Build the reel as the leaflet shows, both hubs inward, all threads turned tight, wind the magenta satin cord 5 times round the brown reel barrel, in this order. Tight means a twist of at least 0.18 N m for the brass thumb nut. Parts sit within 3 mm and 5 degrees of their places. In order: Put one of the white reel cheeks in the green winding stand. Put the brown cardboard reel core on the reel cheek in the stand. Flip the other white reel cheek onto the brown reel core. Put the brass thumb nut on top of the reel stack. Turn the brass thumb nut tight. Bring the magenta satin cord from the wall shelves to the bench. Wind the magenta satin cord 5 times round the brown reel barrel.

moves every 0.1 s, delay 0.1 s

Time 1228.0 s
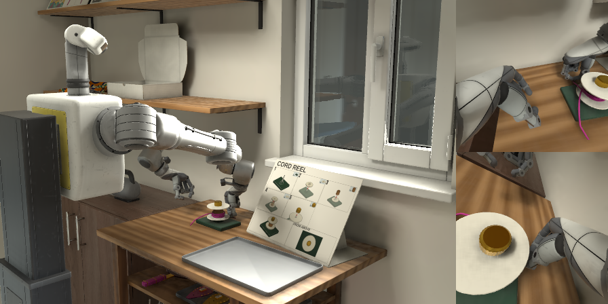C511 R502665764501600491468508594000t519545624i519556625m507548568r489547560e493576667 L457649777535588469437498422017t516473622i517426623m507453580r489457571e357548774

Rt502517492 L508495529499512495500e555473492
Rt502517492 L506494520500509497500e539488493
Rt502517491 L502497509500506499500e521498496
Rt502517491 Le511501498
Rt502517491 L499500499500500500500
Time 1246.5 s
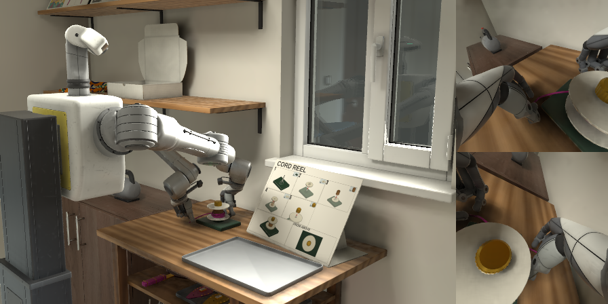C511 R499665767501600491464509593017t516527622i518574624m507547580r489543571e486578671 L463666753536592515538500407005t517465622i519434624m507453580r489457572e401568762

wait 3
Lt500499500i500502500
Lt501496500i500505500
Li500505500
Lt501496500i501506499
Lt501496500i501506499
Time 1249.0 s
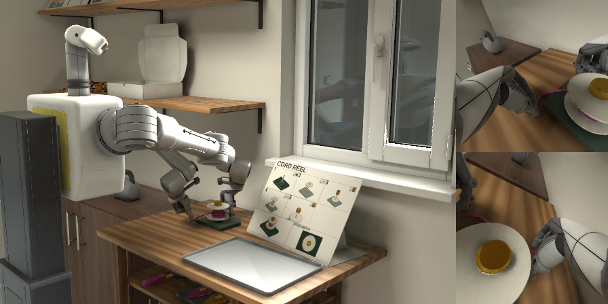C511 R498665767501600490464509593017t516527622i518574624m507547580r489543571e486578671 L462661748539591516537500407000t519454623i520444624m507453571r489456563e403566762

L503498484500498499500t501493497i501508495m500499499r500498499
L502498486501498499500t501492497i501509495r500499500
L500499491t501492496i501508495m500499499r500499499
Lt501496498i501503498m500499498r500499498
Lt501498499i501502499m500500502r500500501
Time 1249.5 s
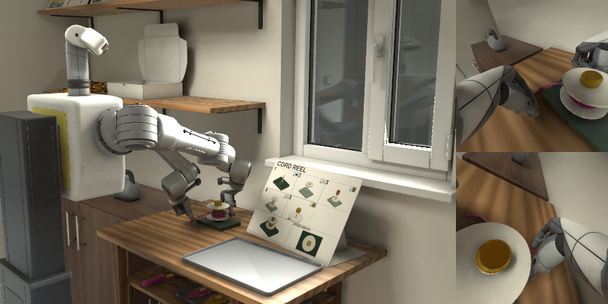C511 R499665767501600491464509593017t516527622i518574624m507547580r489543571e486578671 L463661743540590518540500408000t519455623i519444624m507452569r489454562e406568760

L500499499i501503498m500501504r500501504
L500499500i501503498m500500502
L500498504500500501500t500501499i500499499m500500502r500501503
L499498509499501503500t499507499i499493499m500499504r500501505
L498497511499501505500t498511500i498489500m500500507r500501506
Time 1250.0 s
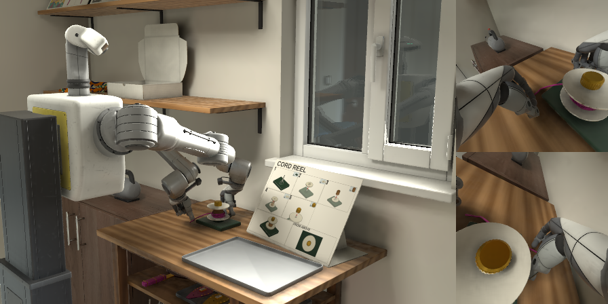C511 R498665767501600491464509593017t516527622i518574624m507547580r489543571e486578671 L463661744538591517540501408000t519456622i520442624m507452572r489455566e405568760

L498497511499501505500m500500504
L499498510499501505500t499504500m500500502
L500500510500501504500m500500502
L500501508499500504500
L501502506499500504500
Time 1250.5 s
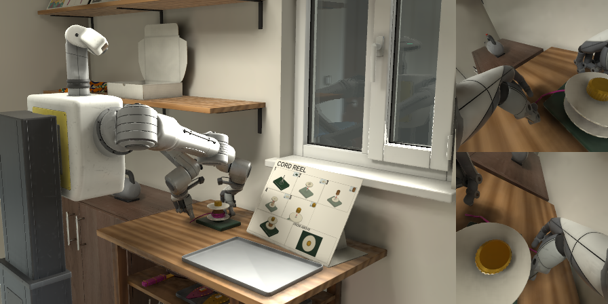C511 R498665767501600491464509593017t516527622i518574624m507547580r489543571e486578671 L462661750531594515538502407008t517466622i518432624m507452579r489456571e404565762

L501503504499500503500m500501501
L501505502499500502500
L500506501
L500506499t500499500
L500506499
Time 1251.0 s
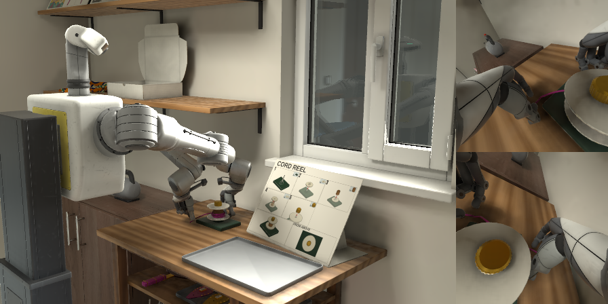C511 R498665767501600491464509593017t516527622i518574624m507547580r489543571e486578671 L462664753527595513538502407007t517466622i518432624m507453580r489456571e404566761

L500506499
L500503499
hold
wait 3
L500500499
L501501500
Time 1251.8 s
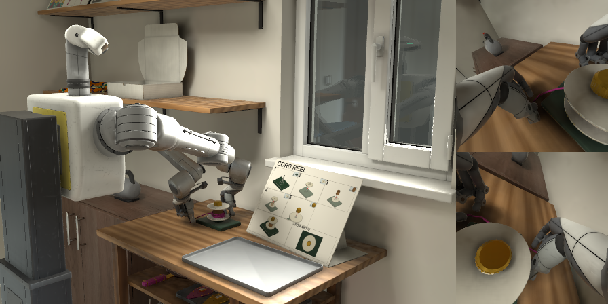C511 R498665767501600491464509593017t516527622i518574624m507547580r489543571e486578671 L463666753527595513538502407007t517465622i518432624m507453580r489456571e404568761

L501501499
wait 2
L500499499
Lt500499500i500501500
Lt500496500i500504500
Lt501496500
Lt501496500i501504500
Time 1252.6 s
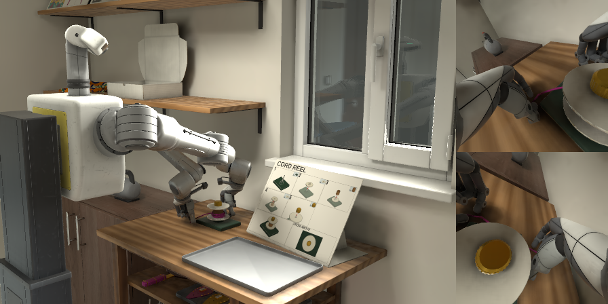C511 R498665767501600491464509593017t516527622i518574624m507547580r489543571e486578671 L463667753527595513538502407005t517464622i518433624m507453580r489456571e404568761

Lt501496500i501504500
Lt501496501i501504500
Lt501496501i500504500
Lt501495500i500504500
Li500504500
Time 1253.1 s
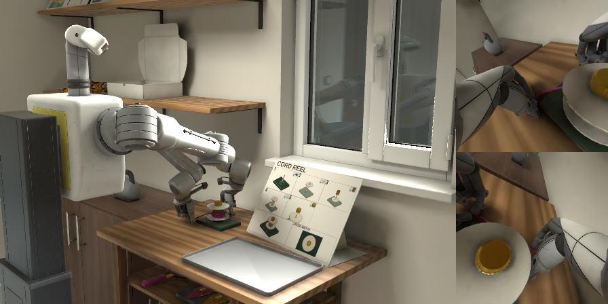C511 R498665767501600491464509593017t516527622i518574624m507547580r489543571e486578671 L463667753527595513538502407000t518457623i519439624m507453580r489456571e404568761

L499500499t501496498i501502498
Lt501493497i501506496m500500497r500500498
L500499499t502491496i502509495r500500497
Li501509496m500500496r500500497
Lm500500497r500500497
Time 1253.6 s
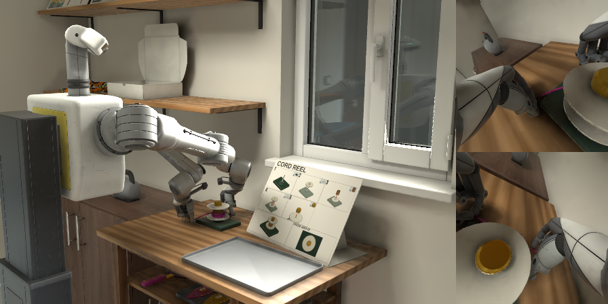C511 R498665767501600490464509593017t516527622i518574624m507547580r489543571e486578671 L463667753527595513538502407000t519454622i520441624m507453577r489456569e404568761

Lt501492497m500500497r500500497
Lt501491497m500500497r500500497
L500497499t501491497m500500497r500499497
L500494498t501491497m500500497r500499497
L499492498t501491496m500500497r500499497
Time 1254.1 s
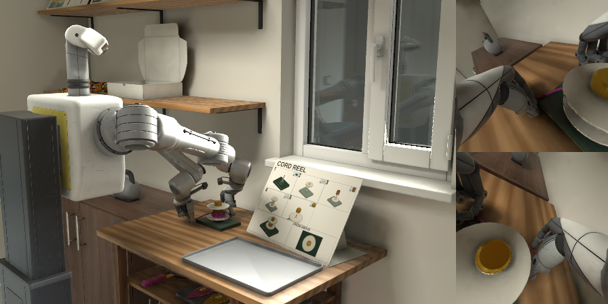C511 R498665767501600491464509593017t516527622i518574624m507547580r489543571e486578671 L463667753527595513538502407000t519454623i519442624m507453573r489456564e404568761

L499491499t501491496i502509496m500500497r500499497
L500490499t501491496m500499497
L500489499t501491496r500499499
L500489499t501491496m500499499
L500490499t501491496i501509495
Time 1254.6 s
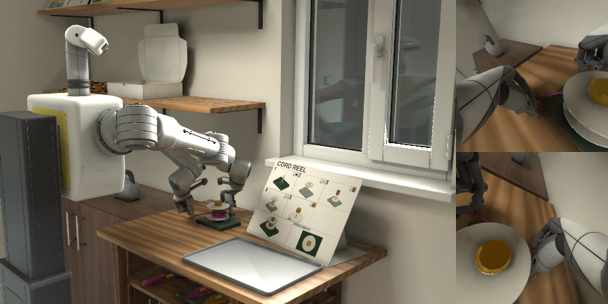C511 R498665767501600491464509593017t516527622i518574624m507547580r489543571e486578671 L463662753527595513538502407000t519454623i520442624m507452568r489454560e404565762

L500493498t501491496
L500497498t501491496
Lt501491496
Lt501491496
L500499498t501490496i502510495
L499499493501500499500
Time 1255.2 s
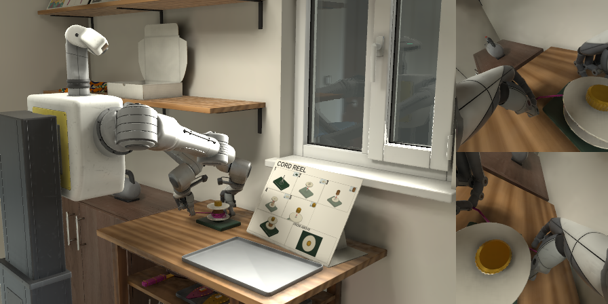C511 R498665767501600490464509593017t516527622i518574624m507547580r489543571e486578671 L463660753527595513538502407000t519454623i519442624m507452568r489454560e403563762

L499499488501499498500t501490495
L500499485502499498500t501489495
L500500484502499498500t501489495
L501500484501499498500t501489495
L503500483501499498500t501489495
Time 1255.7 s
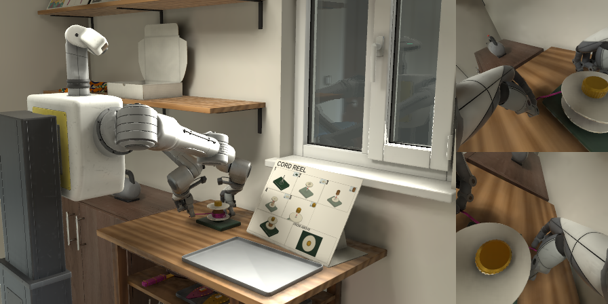C511 R499665767501600491464509593017t516527622i518574624m507547580r489543571e486578671 L463660747530594516539503408000t519454623i519442624m507452568r489454560e407565760

L504501482502498497500t501489495
L505501482502498497500t501489495
L507502483502498497500t501489495
L509502485501498497500t501489495
L509502486501498497500t501489495
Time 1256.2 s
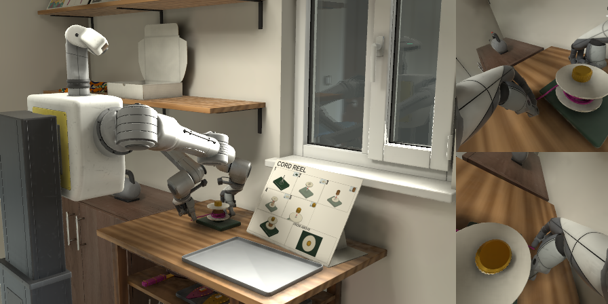C511 R498665767501600491464509593017t516527622i518574624m507547580r489543571e486578671 L466661738534592519543503410000t519454623i519442624m507452568r489454560e413570755

L509502487501498498500t501489495
L509503490501498498500t501489495
L509503492t501489495
L509503493501499499500t501489495
L507503494501499499500t501489495
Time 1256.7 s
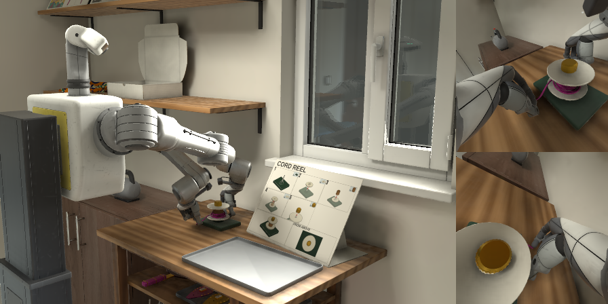C511 R499665767501600491464509593017t516527622i518574624m507547580r489543571e486578671 L471662733536591522545503411000t519454623i519442624m507452568r489454560e417573751

L504502496t501489495
Lt501489495
Lt501489495
Lt501489495
Lt501489495
Lt501489495
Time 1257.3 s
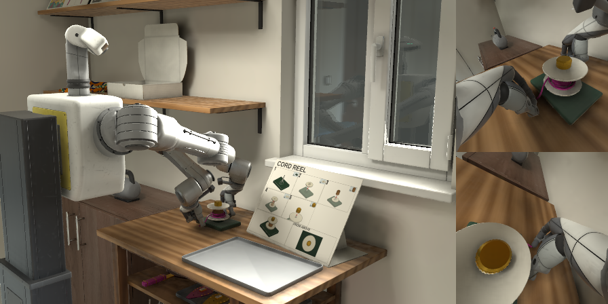C511 R499665767501600491464509593017t516527622i518574624m507547580r489543571e486578671 L473664732537590523546503411000t519454623i519442624m507452568r489454560e419574749

L500500499t501489495
L500502500t501489495
L500503500t501489495
L500503501t501489495
L500502500t501489495
L500501500t501489495
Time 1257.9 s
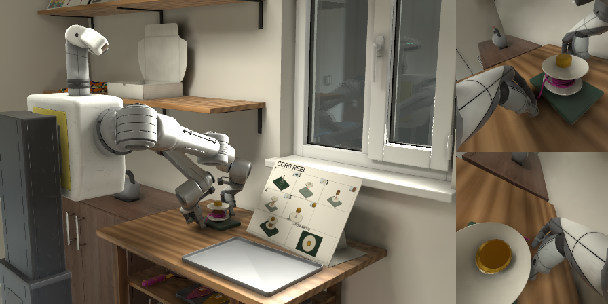C511 R499665767501600491464509593017t516527622i518574624m507547580r489543571e486578671 L474665733537590523546503411000t519454623i519442624m507452568r489454560e419575748

Lt501489495
Lt501489495
Lt501489495
Lt501491496i502509495m500500501r500500501
Lt500499497i501502497m499501505r500502504
Lt499508499i499494499m499501509r500501507
Lt498511500i498491500m499499508r500502509
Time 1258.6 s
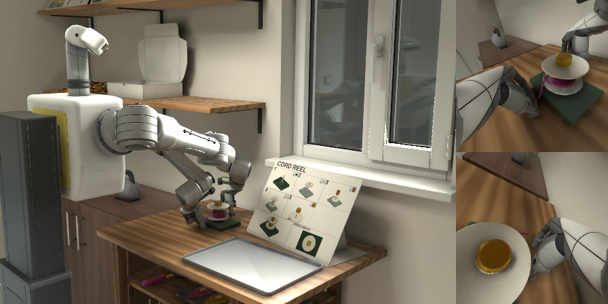C511 R499665767501600491464509593017t516527622i518574624m507547580r489543571e486578671 L474666733537590523546503411000t519456622i520441623m507453573r489455565e419575748

Lt498510501m500500505
Lt499505500m500500502r500501504
Lm500500502
Lm500500502
hold
hold
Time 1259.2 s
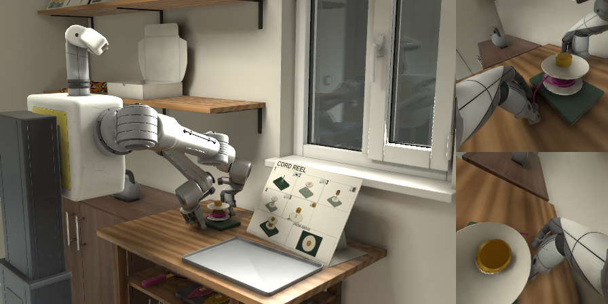C511 R499665767501600491464509593017t516527622i518574624m507547580r489543571e486578671 L474666733537590523546503411007t517466622i518432624m507453580r489457572e419575748

Lt500503500i500497499
Lt499507500i499494499
hold
hold
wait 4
R499492498t500501500i500498499
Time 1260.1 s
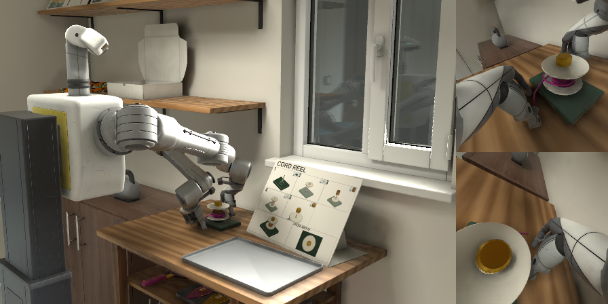C511 R499665767501600491464509593017t516527622i518574624m507547580r489543571e486578671 L474666733537590523546503411017t516472622i517426623m507453580r489457572e419575748

R498486500t500504499i500495498m500500499r500500499
R497486501500498498500t500501500i500498500m500499500r499500500
R496490500501496497500t500504500i500497500m500500501r500500501
R493492501501493495500t500504501i500496501m500500501r500500501
R492493501501489492500t501504500
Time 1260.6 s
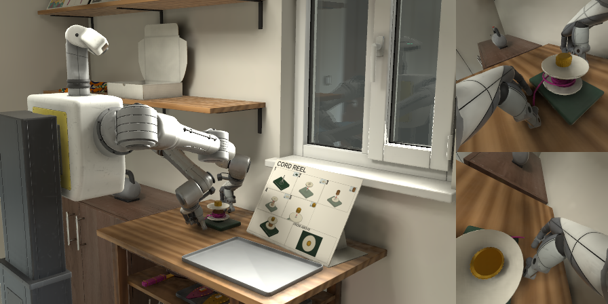C511 R498661769505600491460510591011t516531622i518570623m507547580r489543572e487575672 L474666733537590523546503411017t516472622i517426623m507453580r489457572e419575748

R490493502501487491500t500503499i500497499m500500499r500500499
R490493503501486490500t501508498i502492497m500500497r500500497
R489494502501486490500t500501500i500499500m500501500r500500499
R487496500502486491500t500503499i500496499m500501500
R488497499502486491500t499498501i499503501m500500502r500500502
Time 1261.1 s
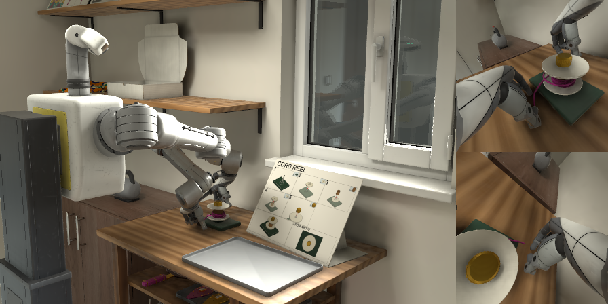C511 R494658772524597497441517579003t518537621i519564623m507547579r489543570e485573674 L474666733537590523546503411017t516472622i517426623m507453580r489457572e419575748

R487499498502486491500e499496501
R488500498503487493500
R490500497502489494500
R493502496501493496500
R495503497
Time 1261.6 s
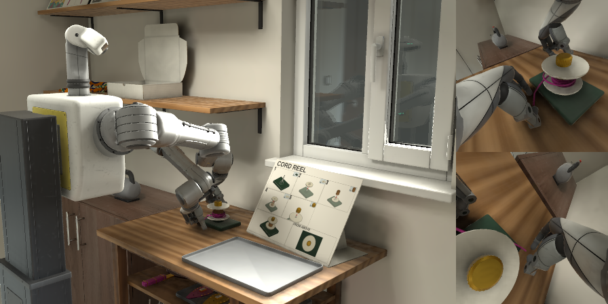C511 R489658772536593507427523564004t517536622i518566623m507547580r489543572e487571673 L474666733537590523546503411017t516472622i517426623m507453580r489457572e419575748

R497504496501499500500
R497505496
R499503496
hold
hold
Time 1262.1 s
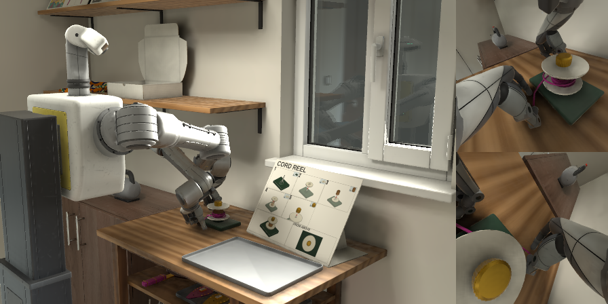C511 R488661772537593509426523563004t517536622i518566623m507547580r489543572e487573673 L474666733537590523546503411017t516472622i517426623m507453580r489457572e419575748

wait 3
R499498498
hold
R499499498
hold
hold
R500499497
R500501497500500499500
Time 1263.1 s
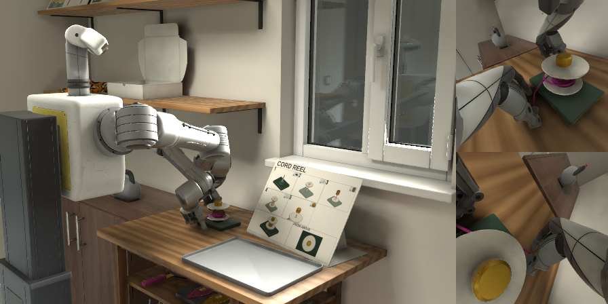C511 R488661772537593509426523563004t517536622i518566623m507547580r489543572e486573673 L474666733537590523546503411017t516472622i517426623m507453580r489457572e419575748

R499502497
R499501497
R499501497
R499501497
hold
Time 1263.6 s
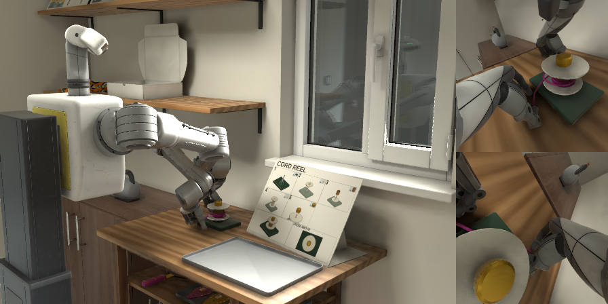C511 R488663772537592509426524563004t517536622i518566623m507547580r489543572e486574673 L474666733537590523546503411017t516472622i517426623m507453580r489457572e419575748

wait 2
Rt500503500i500497500
Rt501505500i501496500
Ri501496500
Rt501505500i501496500
Rt501505500i500496500
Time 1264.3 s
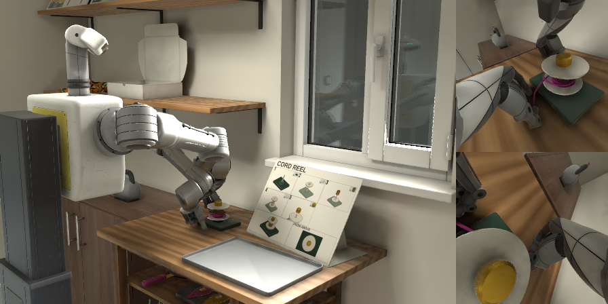C511 R488663771537592509426524563000t518541622i520562623m507547580r489543572e486574673 L474666733537590523546503411017t516472622i517426623m507453580r489457572e419575748

Rt501505500i500496500
Rt501505500i500495500
Rt501506500
Rt501507499i501494499
Rt501505498i501495498r500500499
Rt501510495i501490495m500500497r500500497
Rt502514494i502487493
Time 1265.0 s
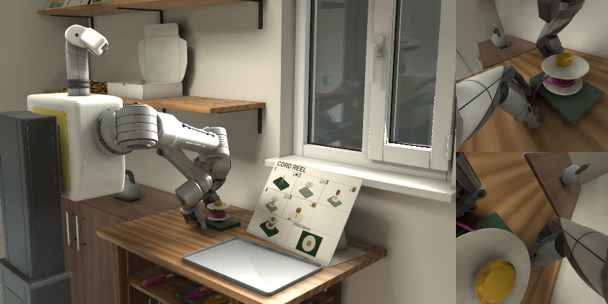C511 R488663771537592509426524563000t519545624i519559625m507547580r489544571e486574673 L474666733537590523546503411017t516472622i517426623m507453580r489457572e419575748

Rt502514494m500500496r500500497
Rt501513494m500500497r500500497
Rt501512494m500500497r500500497
Rt501512494m500500497r500500497
Rt501512494m500500497r500501497
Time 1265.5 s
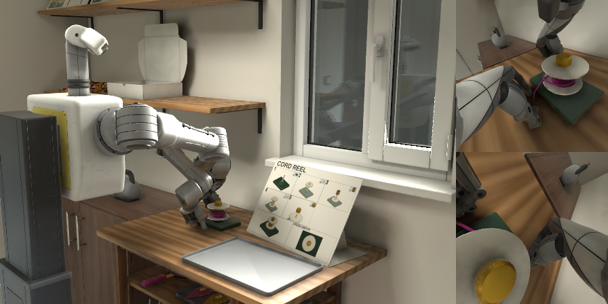C511 R488663771537592509426524563000t519546623i519557624m507547574r489544565e486574673 L474666733537590523546503411017t516472622i517426623m507453580r489457572e419575748

R500497498t502514494i503487493m500500497r500501497
R501495498t502514494m500500497r500501497
R502493498500501501500t502514493m500500497
R504493498500502501500t502514493m500501497r500501498
R506493498500503502500t502514493
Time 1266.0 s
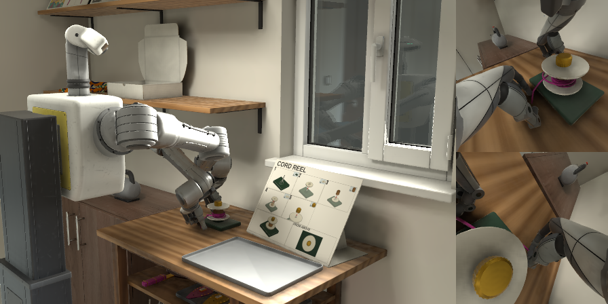C511 R489662772537593508427523564000t519547623i521558625m507547570r489545561e486574673 L474666733537590523546503411017t516472622i517426623m507453580r489457572e419575748

R509492498501504503500t501514494m500501499r500502499
R511493497501505504500t501514494
R511495496501505504500t501514493
R511497495500505503500t501514493
R511498495500505503500t501513493
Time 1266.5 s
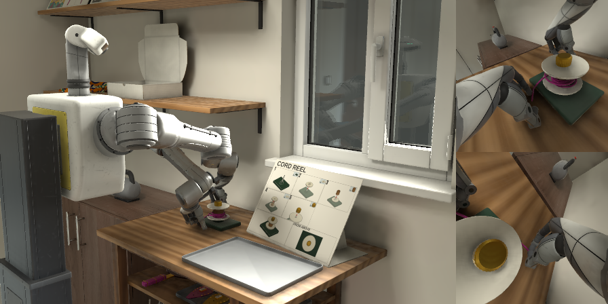C511 R495659771531595506431518570000t519547623i521558625m507548568r489547560e488573672 L474666733537590523546503411017t516472622i517426623m507453580r489457572e419575748

R510499495501505503500t501513493
R509499495501504503500t501513494
R507498496500503502500t501514494
R503498497t501514494
Rt501514493
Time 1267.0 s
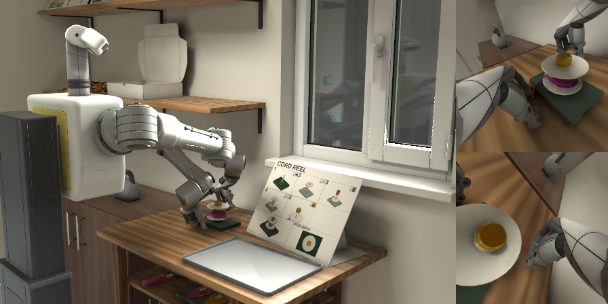C511 R500660771527596504435515575000t519547623i521558625m507548568r489547560e489575671 L474666733537590523546503411017t516472622i517426623m507453580r489457572e419575748

Rt501513493
Rt501513493
Rt501514494
Rt501514494 L500499499500499500500t500498500i500501500
Rt501514494 L500499500501495499500i500502500r500500499e505499496
Rt501514493 L500499501501490498500t501495499i501505499m500500498r500500497e510498492
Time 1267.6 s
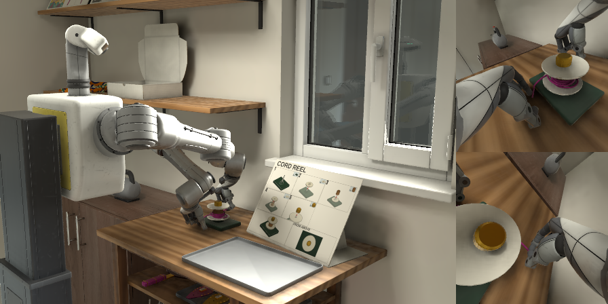C511 R500660771527596504435515575000t519547623i521558625m507548568r489547560e488575671 L474666733537590524549503413015t516471622i518427623m507453580r489457571e419575748

Rt501513493 L500499501502488498500t500498500i500502500m500500501r499500500
Rt501513493 L500499501502488498500t500498500i500501500m500500501r500500501
Rt501513494 L500499502502487498500t500496499i500504499m500500499r500500499e508502491
Rt501514494 L499499502502487498500t500498500i500502500m500500501r500500501e511497490
Rt501514494 L500499502502488497500i500501500m500500501r500500501
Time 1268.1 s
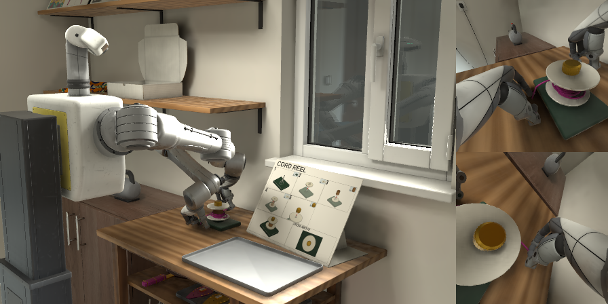C511 R500660771527596504435515575000t519547623i521558625m507548568r489547560e488575671 L474665735534588534566503425009t517467621i518431623m507453579r489456570e423576744

Rt501514493 L500499501502488498500t500497500i500503500m500500499r500500499
Rt501513493 L499499501502488498500t500498501i500502501m500500501r501500500e507502491
Rt501513493 L499499501501488498500t500499500i500501500m500500501r500500501e509497491
Rt501513494 L500498500501493498500t500496499i500504499m500500499r500500499
Rt501514494 Lt500499500i500501500m500499500r499500500
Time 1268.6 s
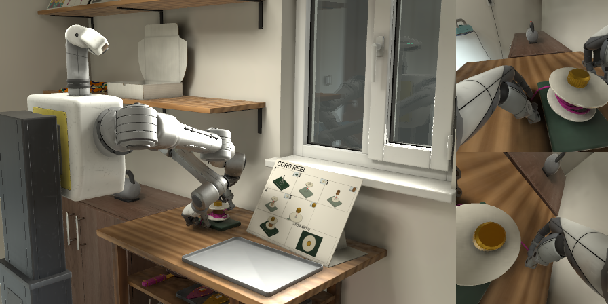C511 R500660771527596504435515575000t519547623i521558624m507548568r489547560e488575671 L474665736529585544581502442005t517464622i518433623m507453580r489457571e427575740

Rt501514494 L499499500t500497499i500503499m500500499r500500499
Rt501514494 Lt500501501i500500501m500500501r500500501
Rt501514493 Lm500500501
Rt501513493
Rt501513493 L499499499
Rt501513494
Rt501514494
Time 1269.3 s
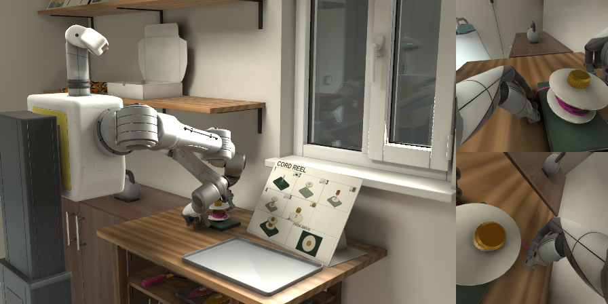C511 R500660771527596504435515575000t519547623i521558625m507548568r489547560e488575671 L474665737529585544581502442004t517463622i519434624m507453580r489457571e427575740

Rt501514494
Rt501514493
Rt501513493 L499499499
Rt501513493 L499499500
Rt501513494 L498498503
Rt501513494 L498497503t500498500i500502500
Rt501513494 L499498501t501495500i501506500
Rt501513494 Lt501495500
Rt501513494 L500499499t501495500i501506500
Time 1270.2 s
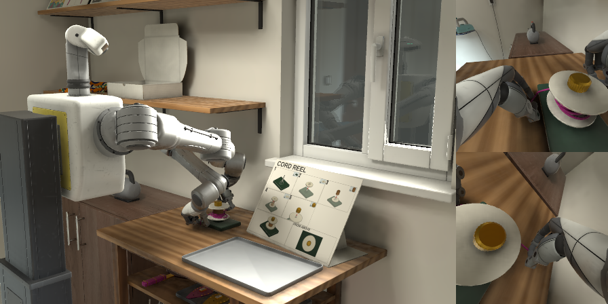C511 R500660771527596504435515575000t519547623i521558625m507548568r489547560e488575671 L473665738529585544581502442001t518461623i519436624m507453580r489457571e427575741

Rt501513494 Lt501495500i500506500
Rt501513494 Lt501495500i500506499
Rt501513494 Lt501494499i501506498
Rt501513494 Lt501493499i501506497
Rt501513494 Lt501494497
Rt501513494 Lt501489495i502511494m500500497r500500497
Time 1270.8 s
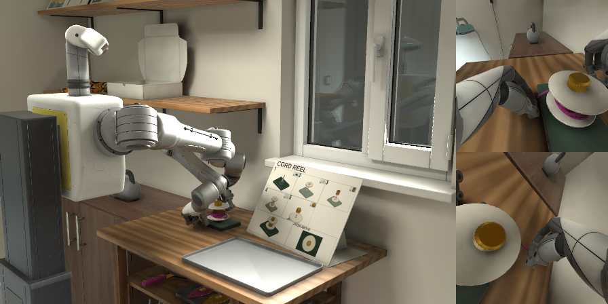C511 R500660771527596504435515575000t519547623i521558625m507548568r489547560e488575671 L473665738529585544581502442000t518456624i519442625m507453580r489457571e427575741

Rt501513494 Lt502486493i503515491
Rt501513494 Lt502486494m500500496r500500497
Rt501513494 Lt502486494m500500497r500500497
Rt501513494 Lt501487494m500500497r500500497
Rt501513494 Lt502487494i502514492m500500497r500500497
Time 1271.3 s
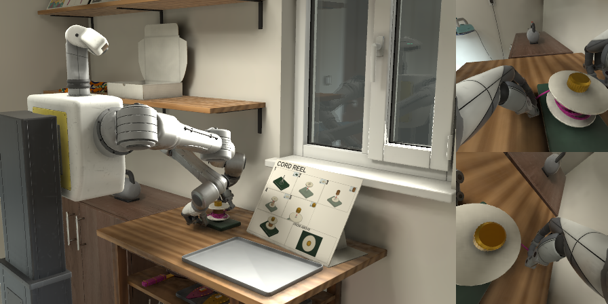C511 R500660771527596504435515575000t519547623i521558625m507548568r489547560e488575671 L473665738529585544581502442000t519455623i520443625m507453575r489456566e427575741

Rt501513494 Lt502487494m500500497r500499497
R500499497500501500500t501513494 L498498496499501501500t501487494m500500497r500499497
R502500496501501501500t501513494 L497497493499502501500t502487494m500500497r500499497
R502501496501501502500t501513494 L497496492499503501500t502487494m500500497r500499498
R502501496500501502500t501513494 L497497492499503501500t502487494m500499498
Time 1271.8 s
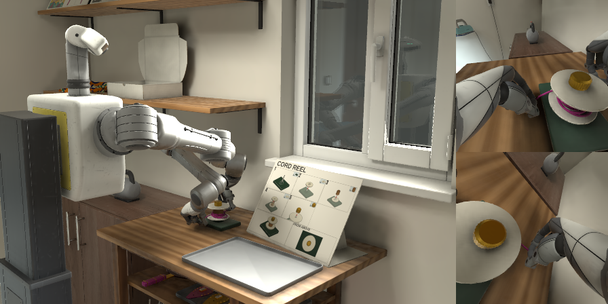C511 R501660771526596505436514576000t519547623i521558625m507548568r489547560e488575671 L473664736529586542580502440000t519455623i519444624m507453570r489455562e427574741

R501501495500501501500t501513494 L498498492499503501500t502486494m500499498r500498499
R500501495500501501500t501513494 L499499493500503501500t502486494
R501501495500501501500t501513494 L500500493500504501500t502486494
R500502495500501501500t501513494 L500500493500504500500t502486494
Rt501513494 Lt502486494
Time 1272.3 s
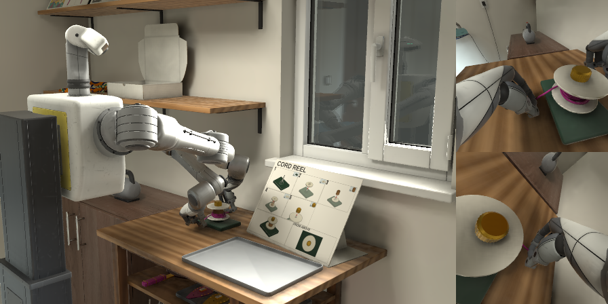C511 R502662770524597504437512577000t519547623i521558625m507548568r489547560e486577672 L472664732530587539576503435000t519455623i519444624m507452568r489453560e427574740

Rt501513494 Lt502486494
Rt501513494 Lt502486494
Rt501513494 Lt502486494
Rt501513494 Lt502486494
Rt501513494 Lt502486494
R498497496t501513494 Lt502486494
R497497495t501513494 Lt502486494
R498497495t501513494 Lt502486494
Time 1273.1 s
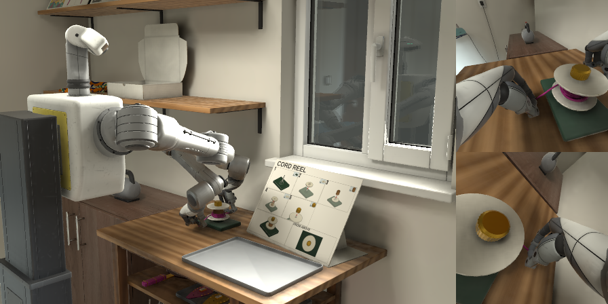C511 R502662770523597504437512577000t519547623i521558625m507548568r489547560e487577671 L472664732531587539575503434000t519455623i519444624m507452568r489453560e427574740

Rt501513494 Lt502486494
Rt501513494 Lt502486494
Rt501513494 Lt502486494
R498499497501500501500t501513494 L499500499t502486494
R497501496t501513494 L500501499t502486494
R497502495501501500500t501513494 L500502499t502486494
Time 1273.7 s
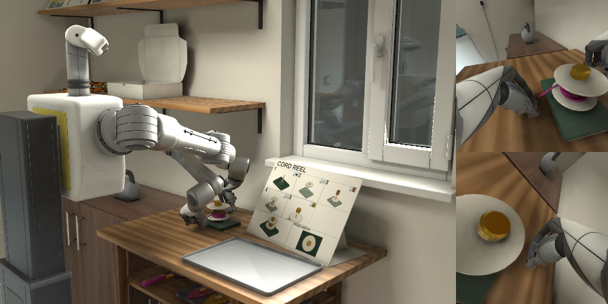C511 R502662770523597504437511577000t519547623i521558625m507548568r489547560e487577671 L472664732531587539575503434000t519455623i519444624m507452568r489453560e427574740

R498502495501501500500t501513494 L500502500t502486494
R497503496t501513494 L500502500t502486494
R497503496501500501500t501513494 L500503500t502486494
R497502496t501513494 L499502500t502486494
R498500496501501500500t501513494e499499501 Lt502486494
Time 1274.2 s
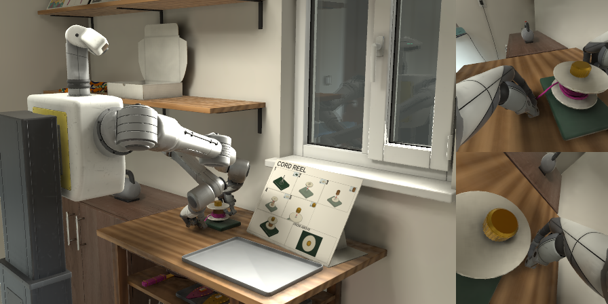C511 R501665769522598505438510578000t519547623i521558625m507548568r489547560e488579670 L473666732531587539575503434000t519455623i519444624m507452568r489453560e428575740

Rt501513494 Lt502486494
Rt501513494 Lt502486494
Rt501513494 Lt502486494
Rt501513494 Lt501489494i502511493m500500501r500501501
Rt501513494 Lt500497497i501503496m500501505r500502504
Rt501513494 Lt499507499i500493499m499501510r500501506
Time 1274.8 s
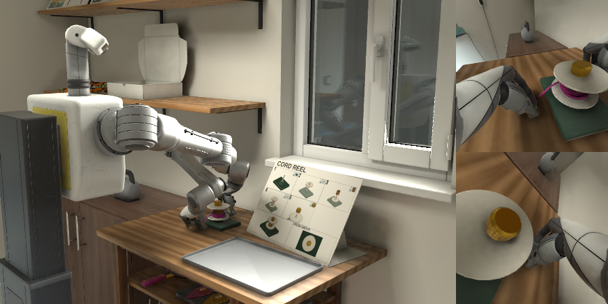C511 R501665769522597506438509578000t519547623i521558625m507548568r489547560e489578670 L473666732531587539575503434000t519456622i519443624m507452569r489454562e427575740

Rt501513494 Lt499510500i499490500m499500507r500503508
Rt501513494 Lt498510500i498490501m500500503r500502507
Rt501513494 Lt499505500i499495500m500500502
Rt501513494 Lt500501500m500500502
Rt501513494 Lm500500502
